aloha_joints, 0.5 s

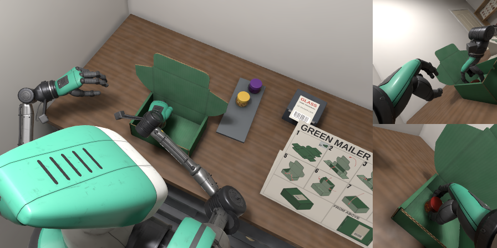R joints 58 8 -67 101 12 -88 59, 496 115 40, 13 3 -99, 97 22 13, 43, tips 15 23 124, 24 80 125, 6 83 125, -10 41 56, -22 42 51. L joints 1 18 39 121 103 -71 -55, 445 298 173, 60 -57 -56, -40 40 -83, 37, tips 15 -21 124, 24 -73 125, 6 -72 125, -10 -40 66, -22 -39 60. Torso joints 214. Base. Camera -80 -235 1124, 48 20 -85, 45 -89 5
[0.025, 0.317, 0.675, 2.109, 1.802, -1.243, -0.967, 0.38, 0.015, -0.021, 0.124, 0.024, -0.073, 0.125, 0.006, -0.072, 0.125, -0.010, -0.040, 0.066, -0.022, -0.039, 0.060, 1.021, 0.131, -1.169, 1.764, 0.202, -1.529, 1.024, 0.45, 0.015, 0.023, 0.124, 0.024, 0.080, 0.125, 0.006, 0.083, 0.125, -0.010, 0.041, 0.056, -0.022, 0.042, 0.051, 0.214, 0.000, 0.000, 0.000]

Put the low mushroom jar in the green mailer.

[0.026, 0.317, 0.675, 2.109, 1.802, -1.243, -0.966, 0.38, 0.015, -0.021, 0.124, 0.024, -0.072, 0.125, 0.006, -0.072, 0.125, -0.010, -0.040, 0.066, -0.021, -0.039, 0.059, 1.045, 0.119, -1.141, 1.780, 0.226, -1.572, 1.006, 0.70, 0.015, 0.007, 0.124, 0.024, 0.087, 0.125, 0.006, 0.091, 0.125, -0.010, 0.040, 0.062, -0.021, 0.040, 0.056, 0.214, 0.000, 0.000, 0.000]
